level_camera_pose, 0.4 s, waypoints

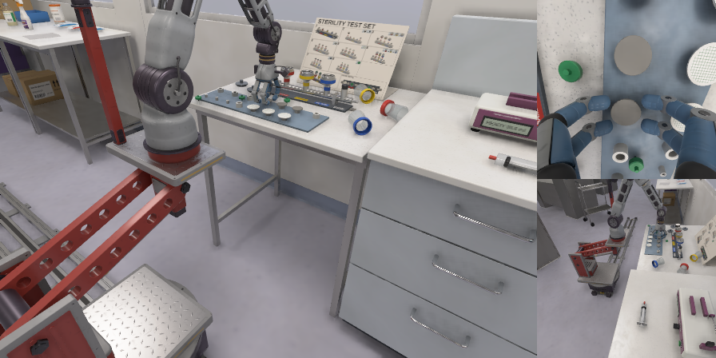R -5 439 1212, -1 100 -1, -48 -1 -87, 38, tips 19 -27 131, 18 27 131, -18 27 131, -18 -27 131. Base. Camera 1316, 0 55 83, 100 0 0
R499610553499600499452499413038t500500500i500500500m500500500r500500500 B500500500

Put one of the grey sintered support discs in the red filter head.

R499610553499600499452499413025t500505500i500492500m500491500r500508500
